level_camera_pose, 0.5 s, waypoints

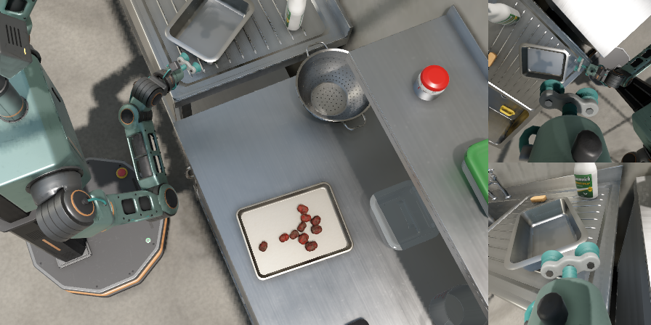R -98 1551 825, 61 36 71, 75 1 -66, 40. L -36 1183 837, 4 100 -1, -61 2 -79, 40. Camera 1650, 4 95 31, 100 -4 0
R475888456561536571575501434040 L491796459504600499439502421040

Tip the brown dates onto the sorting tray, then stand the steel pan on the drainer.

done
